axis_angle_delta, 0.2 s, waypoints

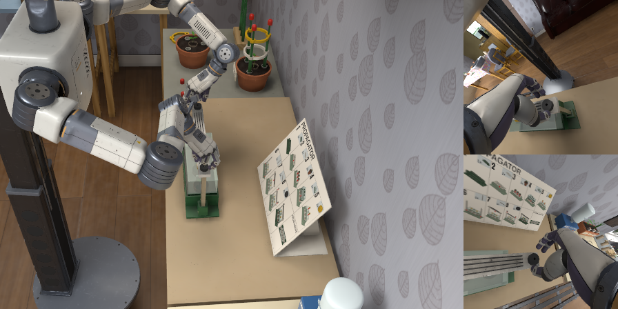R 489 -18 1055, 1 0 -100, 91 -42 1, 38, tips 15 21 124, 24 74 126, 6 73 125, -10 42 57, -22 40 53. L 445 295 1055, 0 1 -100, 91 42 0, 38, tips 15 -21 125, 24 -74 126, 6 -74 126, -10 -40 58, -22 -40 53. Camera 522 -1214 2295, 3 71 -71, 100 2 7

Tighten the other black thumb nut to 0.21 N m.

right position: 0.0 0.0 0.1; rotation: 0.00 0.00 1.00 30.0; gripper: 3.9; thumb: 0.0 -0.1 0.0; index: 0.0 0.1 0.0; middle: 0.0 0.1 0.0; ring: 0.0 -0.2 0.5; little: 0.1 -0.1 0.3
left position: -0.1 0.0 0.0; rotation: 0.00 0.00 1.00 29.8; gripper: 3.9; thumb: 0.0 0.1 0.0; index: 0.0 -0.1 0.0; middle: 0.0 -0.1 0.0; ring: 0.0 0.0 0.4; little: 0.1 0.1 0.3
